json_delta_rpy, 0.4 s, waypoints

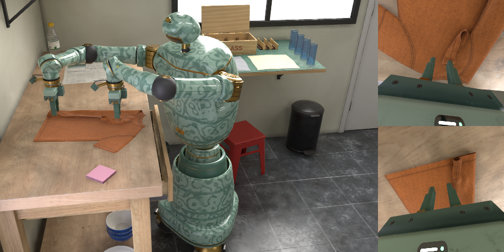R 623 -293 941, 3 -2 -100, -65 -76 0, 29. L 440 -88 944, 0 1 -100, -65 -76 -1, 28. Base. Camera 1245 1217 1737, -60 -63 -49, -73 68 1

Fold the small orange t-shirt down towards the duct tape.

{"right": {"position": {"x": 101.7, "y": 72.2, "z": -13.1}, "rotation": {"roll": -5.6, "pitch": -6.4, "yaw": 0.3}, "grip": 0.31}, "left": {"position": {"x": 109.3, "y": 119.6, "z": -17.0}, "rotation": {"roll": 0.1, "pitch": 0.0, "yaw": 0.0}, "grip": 0.30}}
